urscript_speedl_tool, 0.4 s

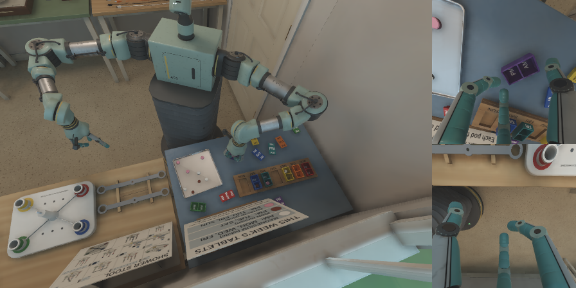R -533 860 444, 0 100 0, -98 0 21, 62, tips 0 -85 146, 13 8 147, -14 8 147. L 157 906 416, 0 100 0, 36 0 93, 61, tips 0 85 146, 13 -8 146, -13 -8 146. Base. Camera 959, 7 88 47, 100 -7 0

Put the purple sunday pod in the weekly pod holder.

speedl(in_tool([0.000, 0.000, 0.000, 0.00, 0.00, 0.00]), a=5) # right
rq_move(145) # right
set_thumb([0.000, 0.000, 0.000]) # right
set_index([0.000, 0.000, 0.000]) # right
set_middle([0.000, 0.000, 0.000]) # right
speedl(in_tool([-0.001, 0.001, 0.006, 0.00, 0.00, 0.00]), a=5) # left
rq_move(145) # left
set_thumb([0.000, 0.000, 0.000]) # left
set_index([0.000, 0.000, 0.000]) # left
set_middle([0.000, 0.000, 0.000]) # left
set_base([0.000, 0.000, 0.000])
